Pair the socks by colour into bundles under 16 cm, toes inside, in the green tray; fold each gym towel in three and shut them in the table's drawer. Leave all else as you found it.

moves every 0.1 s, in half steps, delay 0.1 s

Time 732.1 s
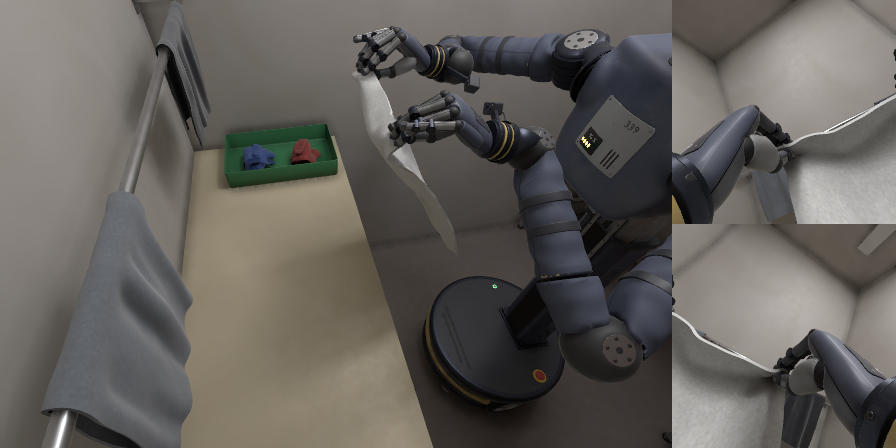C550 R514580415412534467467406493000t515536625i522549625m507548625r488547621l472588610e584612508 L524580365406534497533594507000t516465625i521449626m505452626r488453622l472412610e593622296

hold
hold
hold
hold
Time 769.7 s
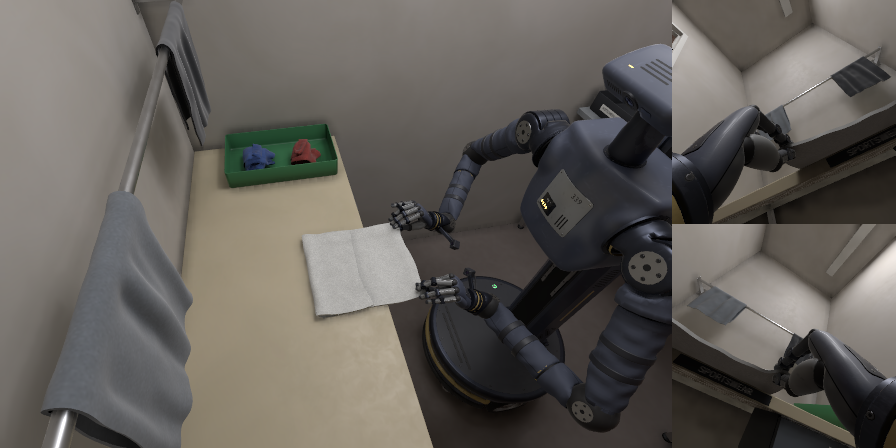C550 R546701420406508466492400498001t516535625i521550626m508551626r488547621l472588610e629701505 L557701366400508497508600501000t516465625i521451625m509449626r487453621l472451610e639707296

L500500500
hold
hold
B495500500
B483500500
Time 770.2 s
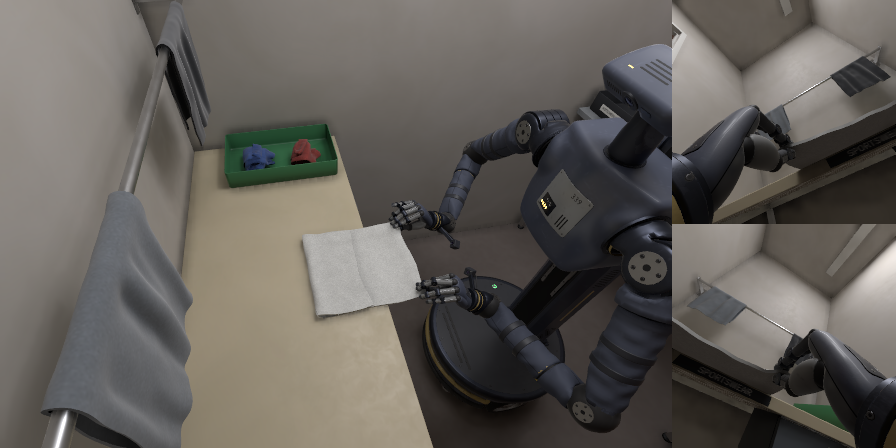C550 R546701420406508466492400498001t516535625i521550626m508551626r488547621l472588610e629701505 L557701366400508497508600502000t516465625i521451625m509449626r487453621l472451610e639707295

B469500500
B461500500
B463500500
B474500500
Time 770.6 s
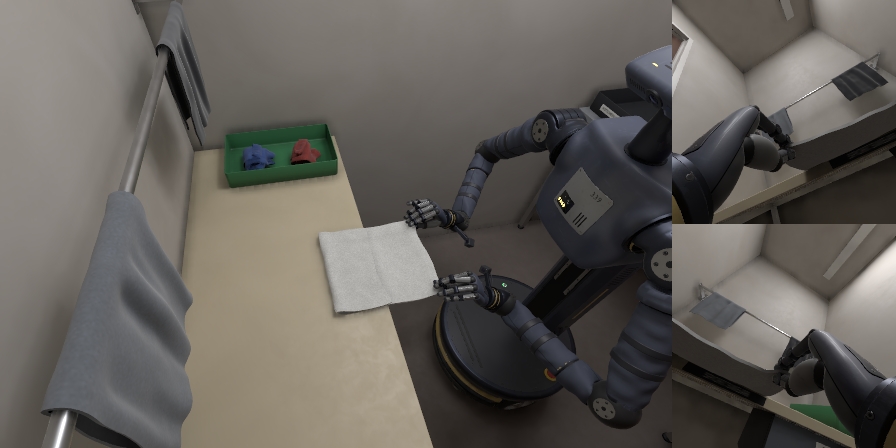C550 R560701422406508466493400498001t516535625i521550626m508551626r488547621l472588610e641701507 L571701368400508497508600502000t516465625i521451625m509449626r487453621l472451610e651707297

R494504499500500498500
hold
R494502499
hold
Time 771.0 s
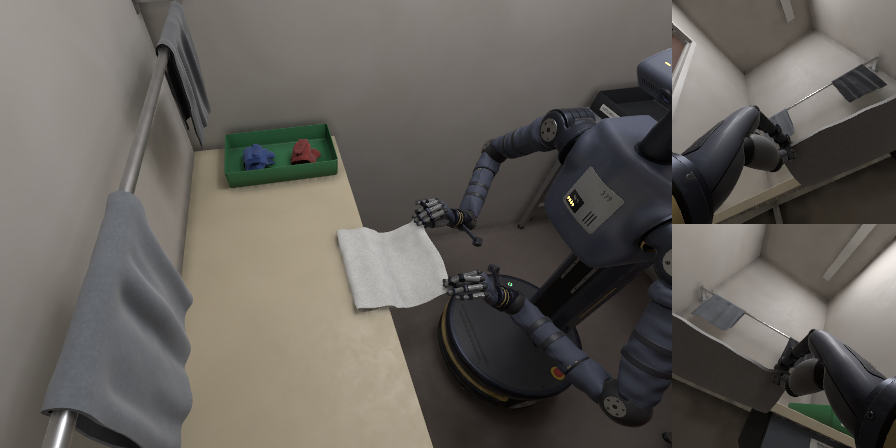C550 R564702422406509466492400498001t516535625i521550626m508551626r488547621l472588610e647701508 L574701369400508497508600502000t516465625i521451625m509449626r487453621l472451610e657707298

hold
hold
hold
hold
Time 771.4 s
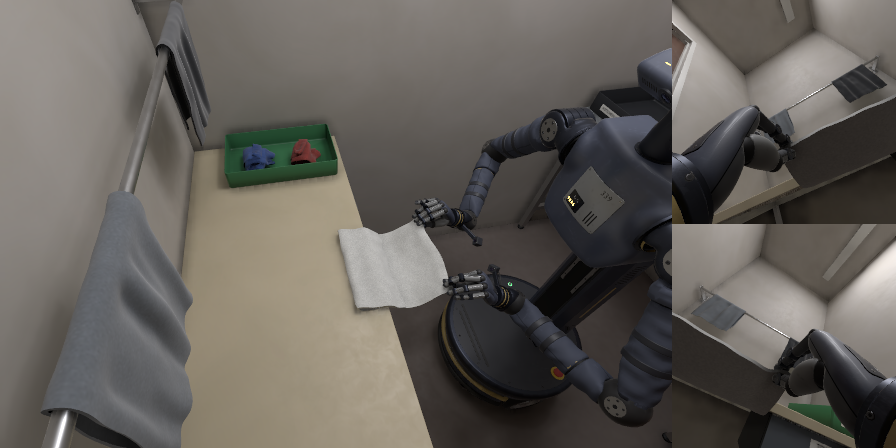C550 R564701422406508466492400498001t516535625i521550626m508551626r488547621l472588610e647701508 L575701369400508497508600502000t516465625i521451625m509449626r487453621l472451610e657707298

hold
hold
hold
hold
R500494500500500498500 L500494500500500498500
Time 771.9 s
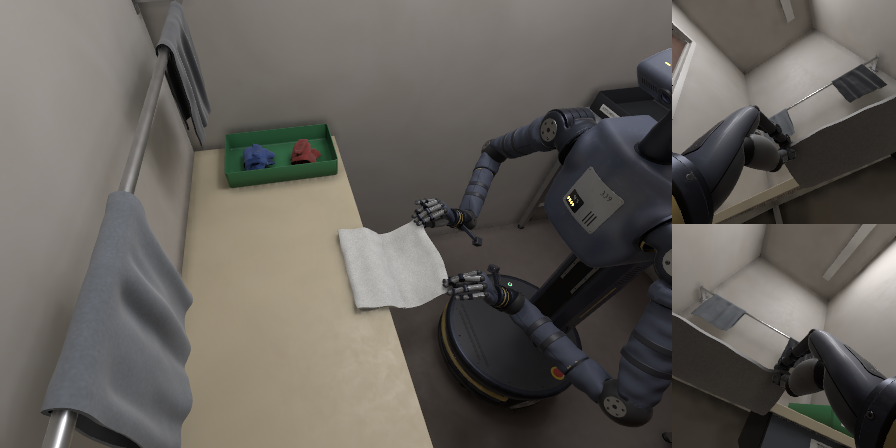C550 R564701422406508466492400498001t516535625i521550626m508551626r488547621l472588610e647701508 L575701369400508497508600502000t516465625i521451625m509449626r487453621l472451610e657707298

R498486500501500494500 L498486500501500494500
R494472499502500486500 L494472499502500486500
R492460499505500480500 L492462497505500480500
R488452498505502476500 L488452496505500476500
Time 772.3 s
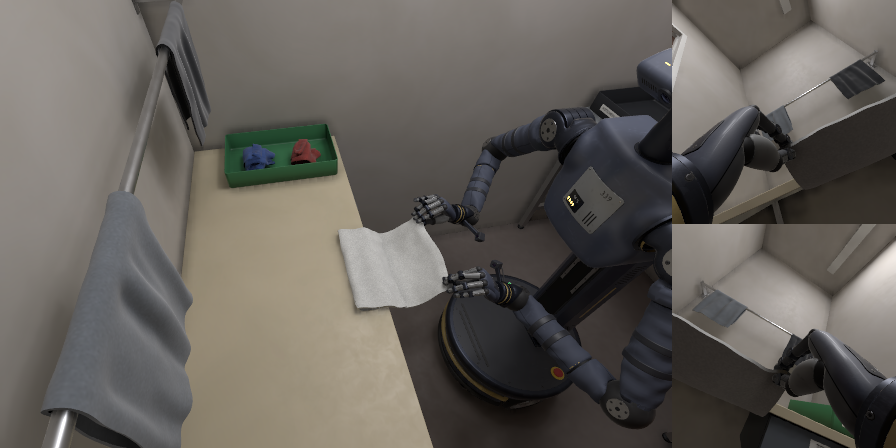C550 R563697422407516466484401497001t516535625i521550626m508551626r488547621l472588610e648699509 L574697369401516497516599503000t516465625i521451625m509449626r487453621l472451610e657706297

R484448498506502473500 L484448496506498473500
R482448496504500470500 L480448495506498471500
R480450495504500470500m497489494 L478452495506500471500e471494502
R476456497506500471500 L476456497504500470500e461490505
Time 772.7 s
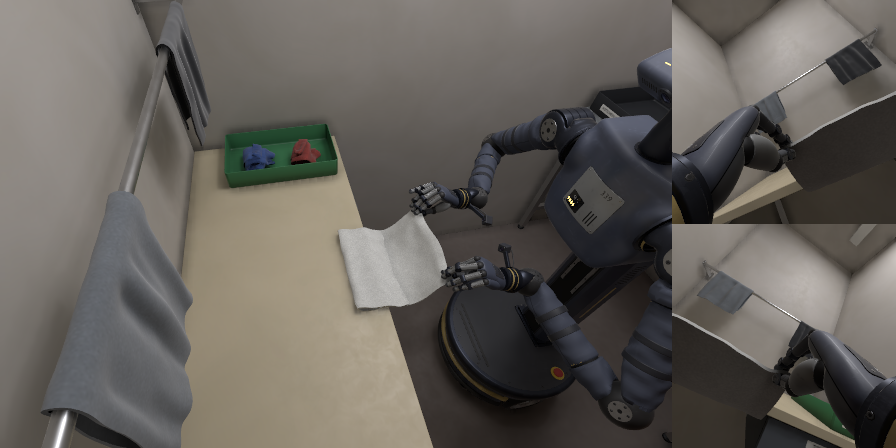C550 R560687422413536467464407494001t516535625i521550626m508551626r488547621l472588610e647697511 L570687368407537498536593508000t516465625i521451625m509449626r487453621l472451610e656705296

R475462494506500471500 L474462496504500470500e456492510
R471466494506500471500 L471466494506500471500
R467470493506498471500 L467468493506500471500
R463470493506498469500 L463468493506500471500
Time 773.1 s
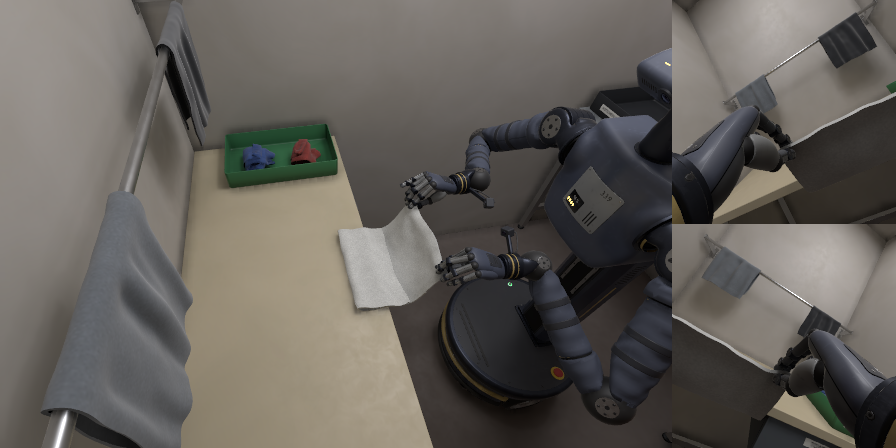C550 R554679421423556470444418489000t515535625i521550626m506550625r488547621l472588610e634693512 L564679367418557499556582511000t516465625i521451625m509449626r487453621l472451610e646703298

R461472493506500469500 L461472493506500469500
R457476490504500468500 L457476492506500469500e438470514
R455480490504500470500 L455478492506500471500
R457482490506500473500 L457482492506500475500
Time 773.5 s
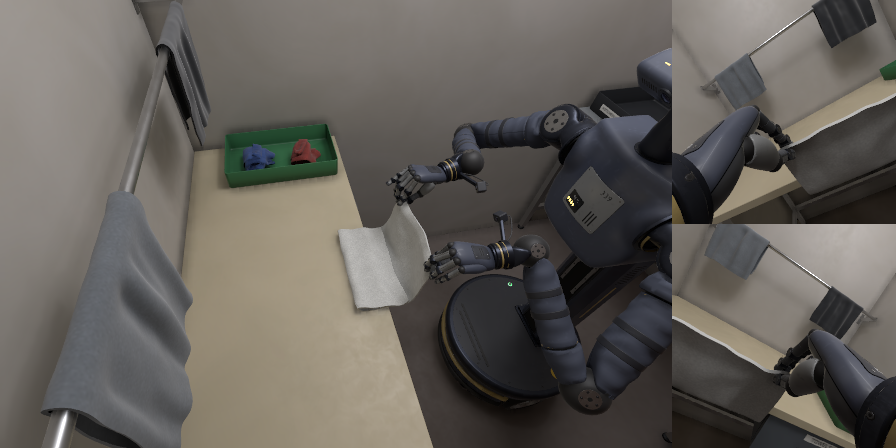C550 R545674419439574472426434486000t515535625i521550625m506550625r488547621l472588610e618685509 L555674365433574503573566515000t516465625i521452625m509449626r487453621l472451610e633698302

R463486491505500476500 L463486493503500476500
R475492494502500484500 L473490494502500484500
R484496498501500490500 L484494496503500490500
R494496499 L494496499
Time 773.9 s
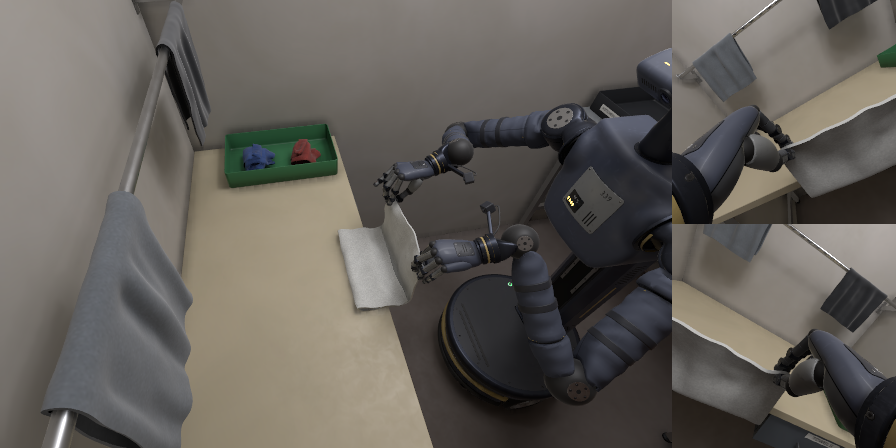C550 R538672417451583475417446484000t515535625i521550625m506550625r488547621l472588610e607680503 L548672364445583505583554516000t516465625i521452625m509449626r487453621l472451610e624693305

hold
hold
hold
hold
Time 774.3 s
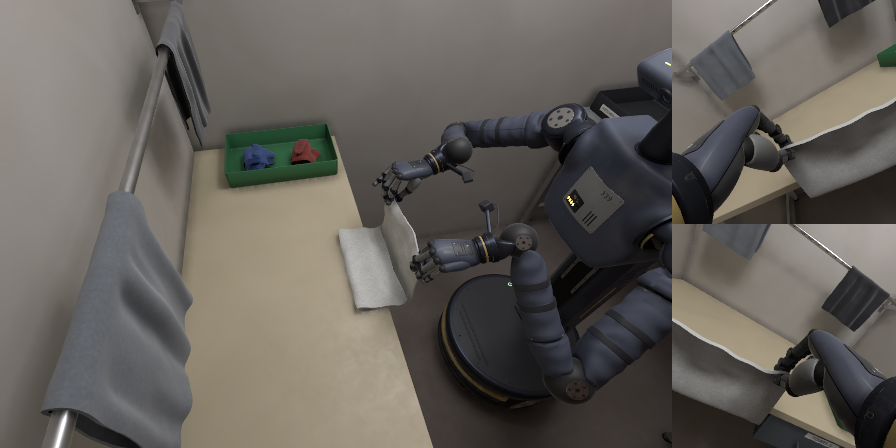C550 R538672417452584475417447484000t515535625i521550625m506550625r488547621l472588610e606680502 L548671364446584505583553517000t516465625i521452625m509449626r487453621l472451610e623692306

R498500500
R494500499500500498500 L496502497500500498500
R490500499501500494500 L488502496501500496500
R480502495501500490500e483486494 L478502497501500492500
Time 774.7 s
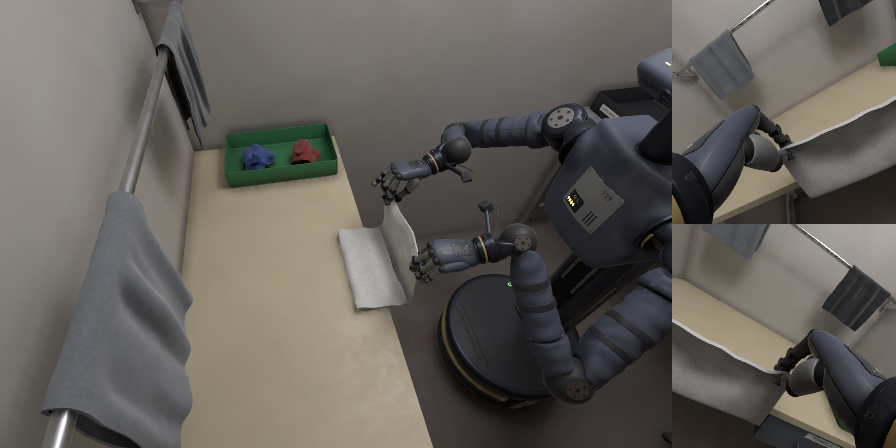C550 R537672417453584475416448484000t515535625i521550625m506550625r488547621l472588610e605679502 L547672363447584505584552517000t516465625i521452625m509449626r487453621l472451610e623692306

R471504494504500488500 L472502496502500486500
R465506493504500484500 L465504493502500482500
R461508493505500480500m499490495 L461508493503500480500
R461510493505500478500 L461510491503500480500e475478509
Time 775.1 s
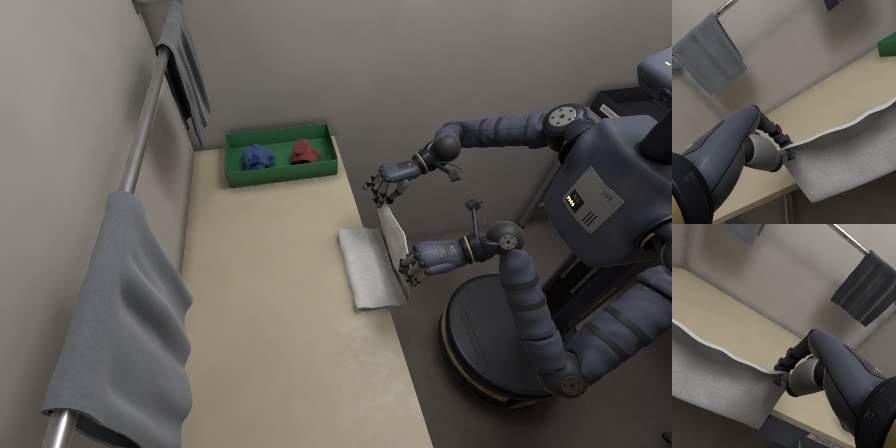C550 R530673416462590477411458483000t515535625i521550625m506550625r488547621l472588610e600677499 L541673362456590507589542517000t516465625i521452625m509449626r487453621l472451610e619689308

R461512491505500478500 L463514493503500478500e474476511
R461516493505500478500m500490495 L463516493505500478500e478480513
R463518493505500478500 L463516493505500478500
R465520493505502478500t505538481i497478489 L463520493503500476500
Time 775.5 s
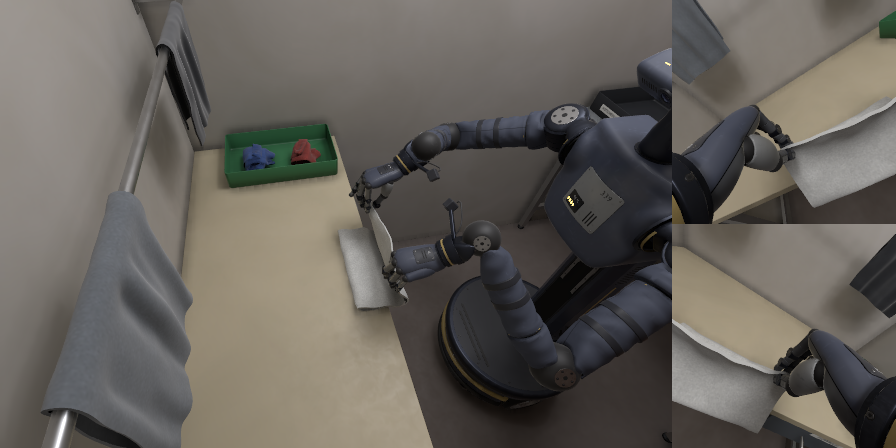C550 R522677414478596481405475481000t515535625i521550625m504549625r488547621l472588610e593673492 L533677361472596510595526518000t516465625i521452625m509449626r487453621l472451610e613685310

R467522493505502478500 L467524493503500476500
R471526494507500481500 L469526494502498482500
R473528494506500485500m501490495 L473528494500498486500
R475530494504500486500 L476530495500500486500
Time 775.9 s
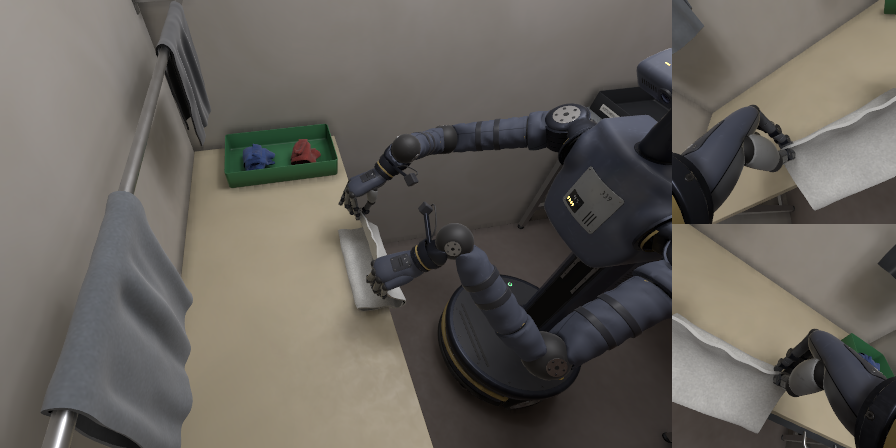C550 R515682413494599485402491481000t515534625i521549625m503549625r488547621l472588610e588670484 L526683359488599511598510519000t516465625i521452625m509449626r487453621l472451610e609681314

R478534495504500488500t505539480 L478534497500500486500
R480536497506500489500m503490495 L480534497500500488500
R484536496506500489500 L482534498499500490500
R488532496503500490500 L486532498501500490500
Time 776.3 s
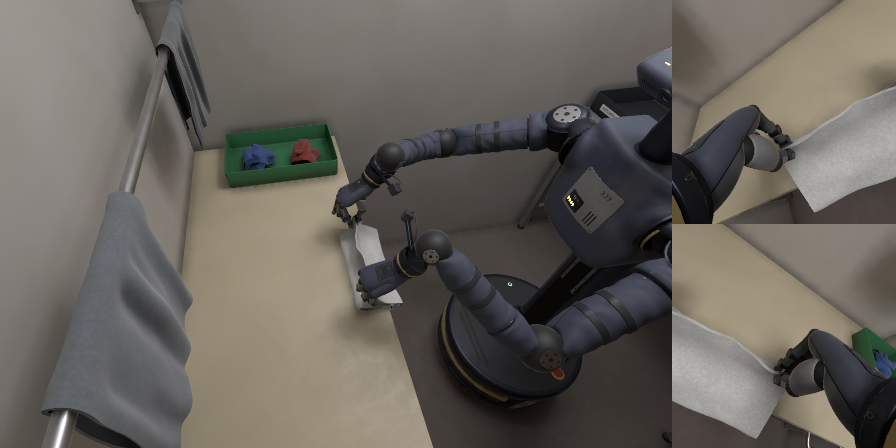C550 R511690412504599489402501481000t515534625i521549625m502548625r488547621l472588610e586670478 L521690358499599511598499519000t516465625i521452625m509449626r487453621l472451610e606679318

R490528497503500492500 L490528497501500492500
R492520499 L494520497499500494500
R496512499502500498500 L498514500
L500506500500500498500
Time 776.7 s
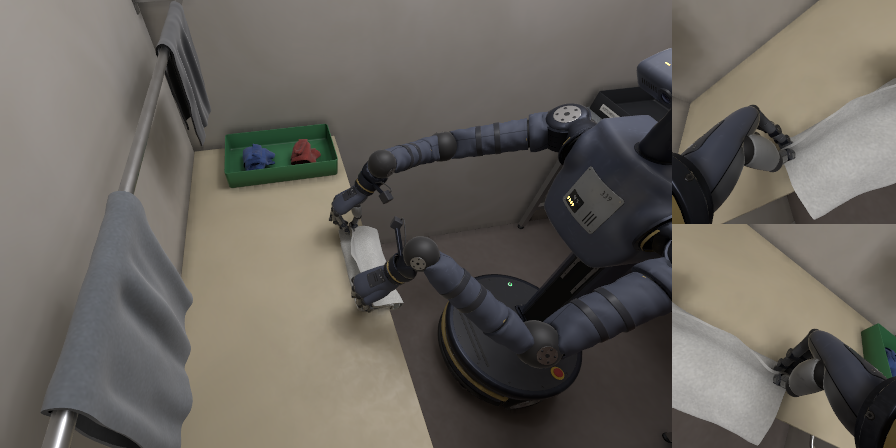C550 R509696412508599491402507481000t515534625i521549625m503548625r488547621l472588610e585670474 L520696358505599511598493519000t516465625i521452625m509449626r487453621l472451610e605679320

hold
L500498500
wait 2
R500502500 L500502500
R500504500 L500504500
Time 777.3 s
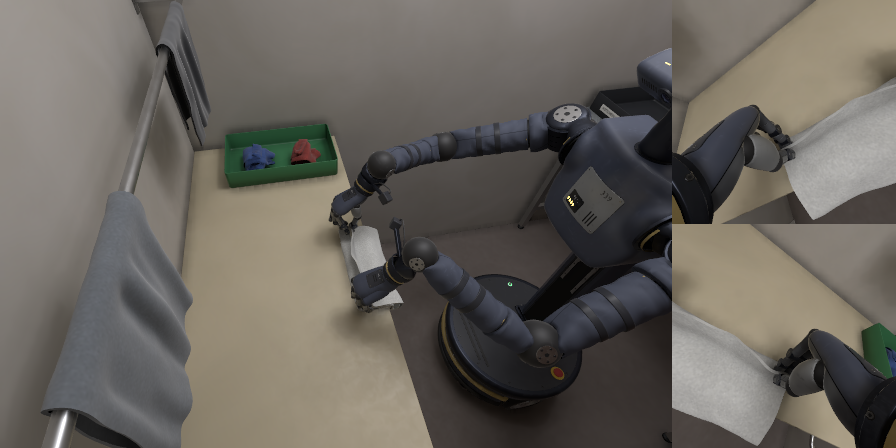C550 R509696412509599491402507481000t515534625i521549625m503548625r488547621l472588610e585670474 L520696358505599512598493519000t516465625i521452625m509449626r487453621l472451610e605679320

R500506500 L500506500
R500510500 L500508500500500502500
R500512500 L500512500498500502500
R500512500500500502500 L500514500
